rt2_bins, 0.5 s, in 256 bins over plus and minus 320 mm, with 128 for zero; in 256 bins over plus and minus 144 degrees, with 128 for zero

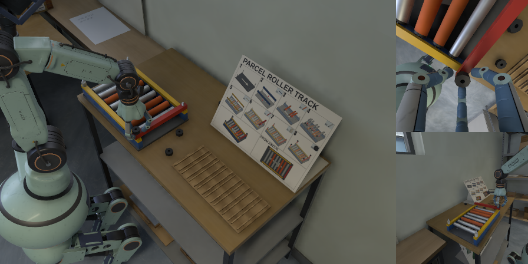R 269 -16 97, 0 1 -100, 35 -94 -1, 39, tips 0 -27 146, 24 14 146, -23 14 146. Base. Camera 83 -930 1108, 28 60 -75, 90 -43 0

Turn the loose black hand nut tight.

0 129 128 128 128 128 185 183 128 128 128 128 128 128 127 128 128 128 128 128
